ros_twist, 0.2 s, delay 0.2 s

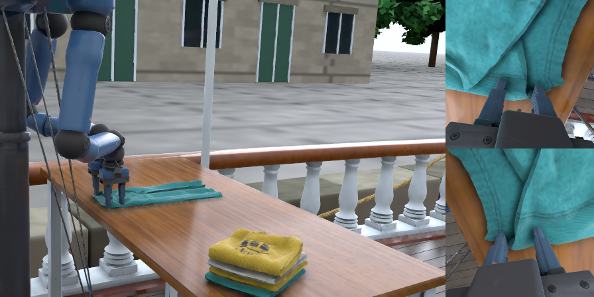R 221 -76 21, 5 0 -100, 100 -2 5, 40. L 230 69 20, 5 0 -100, -100 1 -5, 40. Base. Camera -477 -1854 612, 53 83 -20, 85 -53 6

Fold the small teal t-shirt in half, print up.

right_twist: {linear: {x: 0.000, y: 0.000, z: -0.006}, angular: {x: 0.00, y: 0.00, z: 0.00}}
right_gripper: {position: 0.040}
left_twist: {linear: {x: 0.000, y: 0.000, z: -0.005}, angular: {x: 0.00, y: 0.00, z: 0.00}}
left_gripper: {position: 0.040}
cmd_vel: {linear: {x: 0.000, y: 0.000}, angular: {z: 0.00}}
